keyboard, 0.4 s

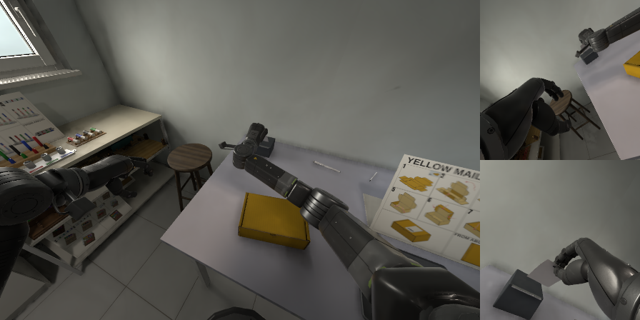R 95 396 660, 35 57 74, 24 -82 52, 0, tips 15 42 123, 24 52 125, 6 53 125, -10 43 56, -22 41 51. L -278 353 307, 12 93 35, -33 37 -87, 52, tips 15 -13 124, 24 -81 125, 6 -81 125, -9 -40 66, -22 -39 60. Base. Head -15 36. Camera 592, 1 65 76, 100 -2 0

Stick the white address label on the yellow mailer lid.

R> r1 s1 L> s1 B -27 2 -7.8
